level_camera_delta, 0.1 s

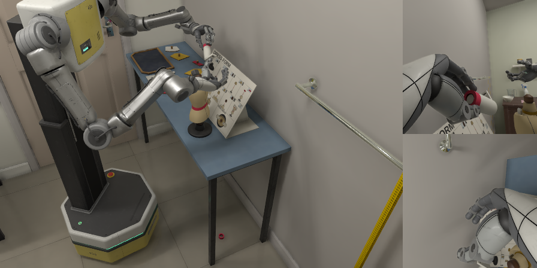R 56 692 1253, 31 -29 91, 75 66 -4, 58, tips 13 14 134, 26 88 136, 7 88 135, -11 43 71. L 12 765 1599, 16 48 -86, -65 71 28, 27, tips 15 -29 134, 26 -70 135, 7 -73 135, -11 -47 60. Base. Camera 1916, -1 64 77, 100 1 0

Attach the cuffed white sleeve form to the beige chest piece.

R499500500500500500501t500500500i500500500m500500500r500500499 L512482452485499499485t502479494i498510497m500512495r500500500 B500500500
